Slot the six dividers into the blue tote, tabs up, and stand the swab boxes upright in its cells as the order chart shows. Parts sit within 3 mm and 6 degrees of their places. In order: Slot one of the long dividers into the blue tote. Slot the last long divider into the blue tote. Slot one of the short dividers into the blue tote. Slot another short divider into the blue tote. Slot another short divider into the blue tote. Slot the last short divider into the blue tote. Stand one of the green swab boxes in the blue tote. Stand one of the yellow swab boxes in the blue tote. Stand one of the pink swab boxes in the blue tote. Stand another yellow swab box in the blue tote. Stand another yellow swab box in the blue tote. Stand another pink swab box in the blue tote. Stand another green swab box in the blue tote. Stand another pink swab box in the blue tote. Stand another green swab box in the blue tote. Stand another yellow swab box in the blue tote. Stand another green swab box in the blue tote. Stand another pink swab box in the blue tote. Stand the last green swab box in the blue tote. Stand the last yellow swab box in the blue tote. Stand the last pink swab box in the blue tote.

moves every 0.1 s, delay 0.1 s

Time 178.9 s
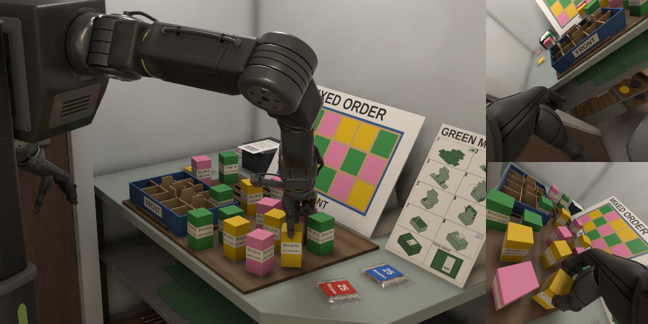C519 R522645572500600500511500599037t513513605i520563605m505563606r492534553l482533548e508553494 L388659622496600493433492426081t513510603i518411604m503410605r489410602l476412586e322612556

R497440502500496500500r500500498e480486476
R486443508500490500500e484491482
R472454517500484501500r500501498l500501498
R457472528500481501500
R448487535500481501500
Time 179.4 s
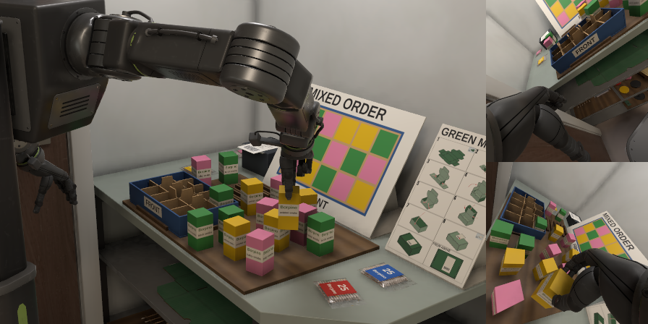C519 R517626575500600500500500600037t513513604i520563605m505563605r492534551l482534546e504549489 L388659622496600493433492426081t513510603i518411604m503410605r489410602l476412586e322612556

R443496539500481500500
R441500540501481500500
R440500540501481500500
R439500540501481501500
R439500540500481501500
